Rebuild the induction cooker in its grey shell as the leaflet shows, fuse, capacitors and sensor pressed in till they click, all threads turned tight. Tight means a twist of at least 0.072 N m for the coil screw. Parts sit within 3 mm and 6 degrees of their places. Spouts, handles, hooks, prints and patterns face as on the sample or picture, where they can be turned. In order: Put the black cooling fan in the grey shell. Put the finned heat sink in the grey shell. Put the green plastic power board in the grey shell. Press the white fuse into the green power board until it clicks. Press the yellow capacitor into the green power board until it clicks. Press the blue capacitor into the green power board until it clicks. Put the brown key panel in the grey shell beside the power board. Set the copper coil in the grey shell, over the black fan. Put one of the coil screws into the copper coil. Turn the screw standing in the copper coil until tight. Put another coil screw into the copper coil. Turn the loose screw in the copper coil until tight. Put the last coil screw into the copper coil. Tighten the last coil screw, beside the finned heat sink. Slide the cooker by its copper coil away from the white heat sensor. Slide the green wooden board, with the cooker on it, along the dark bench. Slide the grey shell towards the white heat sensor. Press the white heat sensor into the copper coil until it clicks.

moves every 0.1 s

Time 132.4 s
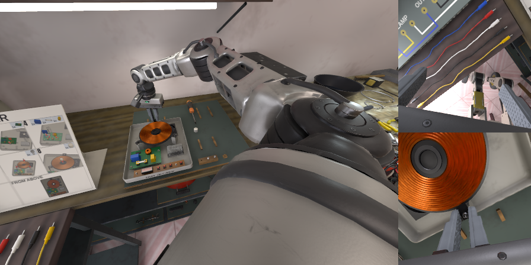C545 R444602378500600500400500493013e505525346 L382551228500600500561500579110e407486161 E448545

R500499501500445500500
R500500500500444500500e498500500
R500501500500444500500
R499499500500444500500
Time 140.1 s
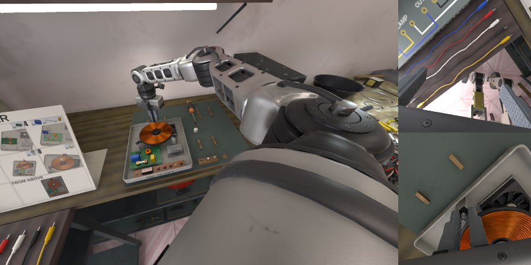C545 R444603378500600500596500473013e506530346 L382551228500600500561500579110e407487161 E448545

hold
R500501499500500500497
hold
hold
hold
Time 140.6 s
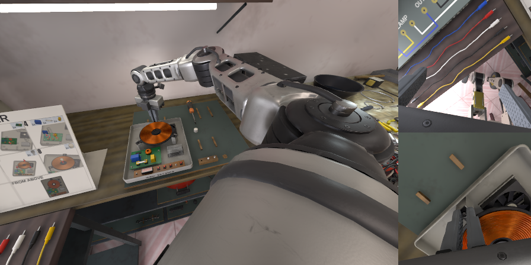C545 R444603378500600500596500473008e506530346 L382551228500600500561500579110e407487161 E448545

R499501499500523500500
R499501499500546500500e499496499
R499501499500554500500
R500501499500554500500
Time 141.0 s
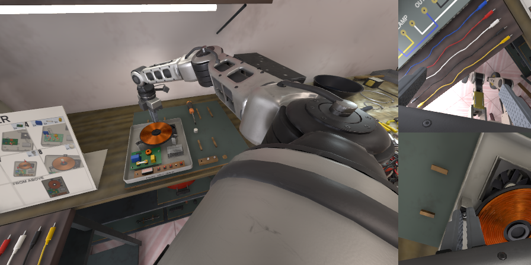C545 R444604378500600500568500427008e506530346 L382552228500600500561500579110e407487161 E448545

R500501499500554500500e499498500 Le501500500
R500501499500555500500
R499501499500555500500
R499501499500555500500e499498500
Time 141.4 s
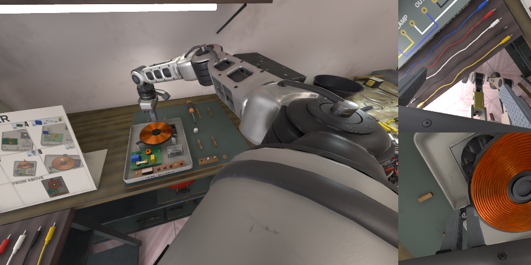C545 R444603378500600500503500400008e505529346 L382552228500600500561500579110e407486161 E448545

R500501499500555500500
R501501499499551500500
R500501499499533500500e499498500
hold
